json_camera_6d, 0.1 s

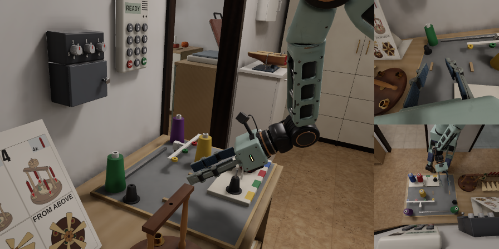R 27 124 808, -86 40 30, 16 -34 93, 55. Base. Camera 499, 8 -93 -35
{"arm": {"position": [0.027, 0.124, 0.808], "rotation": [-0.476, -0.849, -0.230, 0.164, -0.343, 0.925], "gripper": 0.055}, "base": [0.000, 0.000, 0.000]}

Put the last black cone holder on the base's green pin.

{"arm": {"position": [-0.018, 0.130, 0.794], "rotation": [-0.469, -0.861, -0.195, 0.232, -0.333, 0.914], "gripper": 0.055}, "base": [0.000, 0.000, 0.000]}
